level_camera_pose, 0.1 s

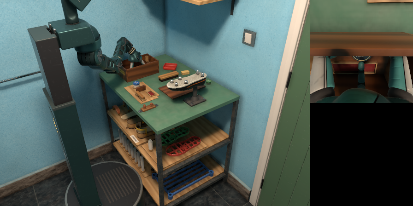R -175 882 1776, 4 100 -5, -100 4 -2, 66, tips 0 -41 152, 36 21 152, -36 21 152. Base. Camera 913, -3 55 84, 100 5 0
R456720694504600495400504498066t500500500i500500500m500500500 B500500500

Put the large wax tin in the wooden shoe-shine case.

R456720694504600495400504498067t500499500i501501500m500500501
